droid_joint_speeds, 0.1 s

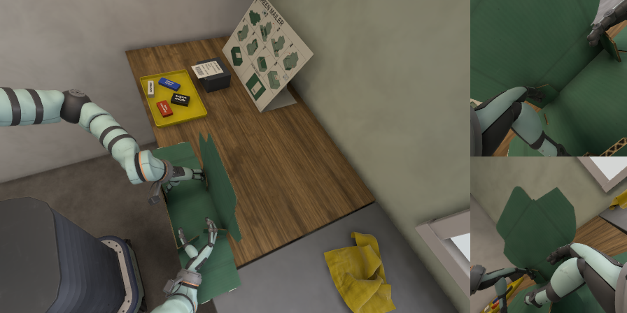R joints 15 11 -6 86 118 -48 7, 508 -77 851, 3 100 1, 99 -3 10, 66, tips 17 1 105, 18 78 106, 6 80 105. L joints 55 32 -57 101 50 -99 101, 527 67 818, 3 0 -100, -100 -1 -3, 81, tips 12 19 98, 18 -98 99, 3 -98 100. Torso joints 228. Base. Camera 446 -250 1557, 32 42 -85, 90 -41 14

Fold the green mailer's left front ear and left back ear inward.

[0.00, 0.00, 0.00, 0.00, 0.00, 0.00, 0.00, 0.20, -0.001, 0.011, 0.003, 0.000, 0.000, 0.000, 0.000, 0.000, 0.000, -0.08, 0.02, 0.00, 0.17, 0.00, -0.14, 0.11, 0.00, 0.006, -0.105, 0.024, 0.000, 0.070, 0.013, -0.001, 0.040, 0.005, 0.000, 0.000, 0.000, 0.00]
